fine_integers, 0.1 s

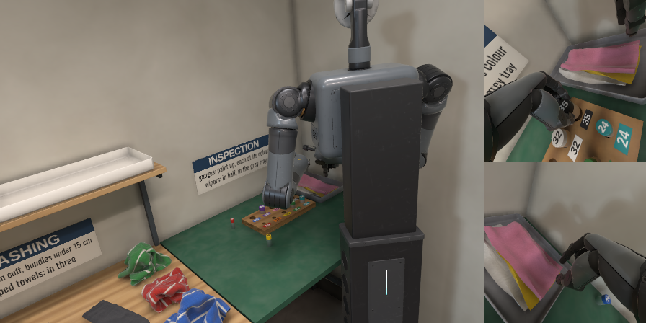R 512 6 113, 10 6 -99, 82 -56 5, 11, tips 17 27 124, 25 66 125, 6 43 74, -13 40 67. L 464 195 71, 1 -1 -100, -100 -2 -1, 27, tips 17 -25 124, 25 -68 125, 6 -68 124, -14 -43 56. Base. Camera -1007 341 770, 94 4 -34, -1 -99 -13
51173,558,11265,-27670,-14636,-1824,1144,1655,2690,12365,2524,6621,12526,560,4347,7440,-1309,4014,6691,46367,19494,7127,-22392,22020,-199,2673,1707,-2460,12352,2537,-6750,12490,560,-6816,12429,-1354,-4254,5613,0,0,0

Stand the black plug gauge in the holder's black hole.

51130,546,11303,-27698,-14612,-1852,1167,1659,2649,12403,2477,6632,12524,560,4349,7452,-1328,4012,6703,46297,19500,7112,-22402,22029,-63,1180,2041,-4982,11595,2437,-5256,12020,560,-5794,12037,-1341,-4244,5636,5,1,3
